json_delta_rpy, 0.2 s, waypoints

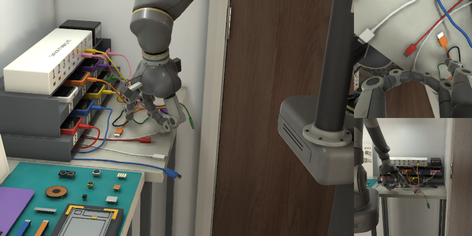R 257 422 884, 23 -13 -97, 84 52 13, 0, tips 0 -14 158, 30 88 179, 0 5 158, -30 88 180. Base. Camera -944 607 1415, 90 -17 -39, -17 -99 4

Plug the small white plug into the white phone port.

{"arm": {"position": {"x": 1.4, "y": -1.1, "z": -1.2}, "rotation": {"roll": 0.0, "pitch": 0.4, "yaw": 0.0}, "grip": 0.01, "thumb": {"thumb_x": 0.0, "thumb_y": -3.0, "thumb_z": -1.0}, "index": {"index_x": 0.0, "index_y": 9.1, "index_z": -4.5}, "middle": {"middle_x": 0.0, "middle_y": 6.1, "middle_z": 1.0}, "ring": {"ring_x": 0.0, "ring_y": 9.2, "ring_z": -4.6}}}
